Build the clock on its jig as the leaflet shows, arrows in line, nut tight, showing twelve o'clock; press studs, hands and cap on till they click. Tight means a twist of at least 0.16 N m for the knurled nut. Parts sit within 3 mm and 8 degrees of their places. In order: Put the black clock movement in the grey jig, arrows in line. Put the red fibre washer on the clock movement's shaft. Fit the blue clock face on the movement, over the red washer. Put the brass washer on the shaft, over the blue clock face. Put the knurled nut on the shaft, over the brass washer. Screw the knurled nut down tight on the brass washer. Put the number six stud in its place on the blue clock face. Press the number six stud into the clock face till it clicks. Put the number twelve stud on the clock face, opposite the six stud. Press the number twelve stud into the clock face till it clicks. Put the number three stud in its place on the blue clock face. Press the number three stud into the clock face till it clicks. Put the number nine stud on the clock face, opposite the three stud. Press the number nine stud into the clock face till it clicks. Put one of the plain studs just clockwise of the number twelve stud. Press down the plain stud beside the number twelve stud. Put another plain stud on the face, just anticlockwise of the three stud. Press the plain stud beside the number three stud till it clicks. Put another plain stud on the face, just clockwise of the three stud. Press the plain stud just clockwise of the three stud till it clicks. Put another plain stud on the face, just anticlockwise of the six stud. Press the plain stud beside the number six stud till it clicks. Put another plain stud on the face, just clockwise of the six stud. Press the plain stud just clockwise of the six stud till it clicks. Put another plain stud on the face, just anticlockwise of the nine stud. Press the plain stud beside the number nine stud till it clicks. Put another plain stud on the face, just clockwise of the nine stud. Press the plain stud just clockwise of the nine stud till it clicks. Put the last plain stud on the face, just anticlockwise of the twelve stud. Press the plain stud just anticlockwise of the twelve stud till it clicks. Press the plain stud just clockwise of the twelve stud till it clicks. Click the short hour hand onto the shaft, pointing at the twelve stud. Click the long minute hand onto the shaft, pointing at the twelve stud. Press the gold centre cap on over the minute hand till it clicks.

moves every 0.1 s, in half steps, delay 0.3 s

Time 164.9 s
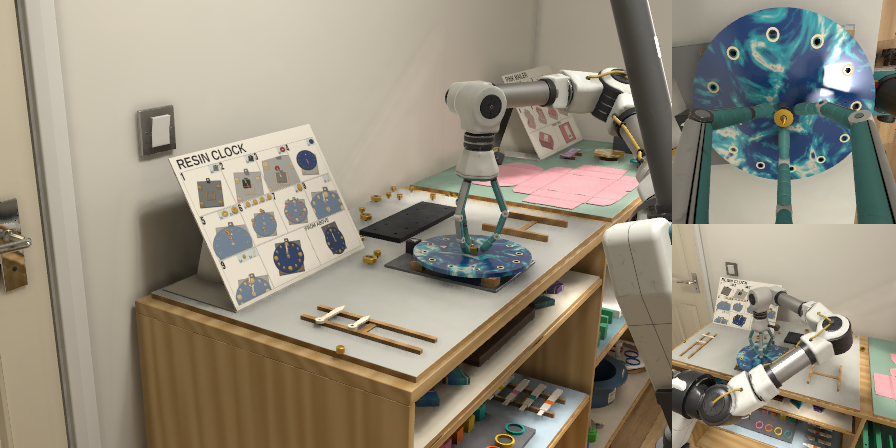C518 R574633629500600500541500409030t500478699i519510699m481511699e654561669

R501498498500362500500
R501498498502362501500e496530512
R499498497500362500500
R501496496500362500500
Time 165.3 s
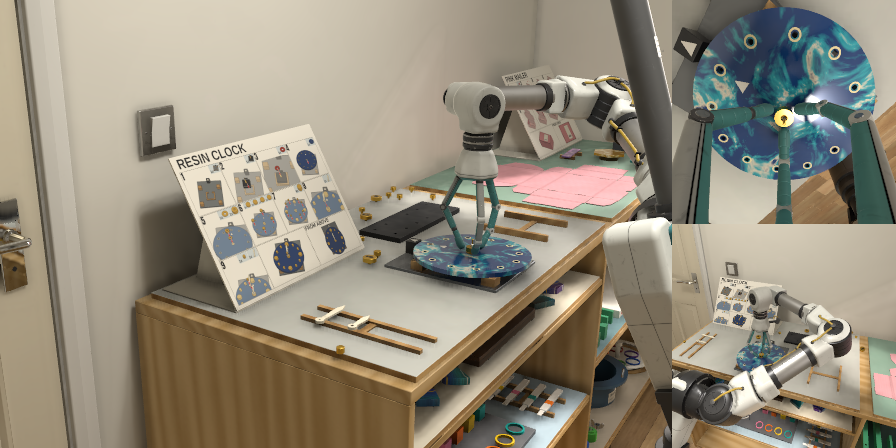C518 R574633629500600499593500463030t500478699i519510699m481511699e652566671

R501498496500362500500e494524508
R499498497502362501500
R501498498502364501500
R499496497500364500500
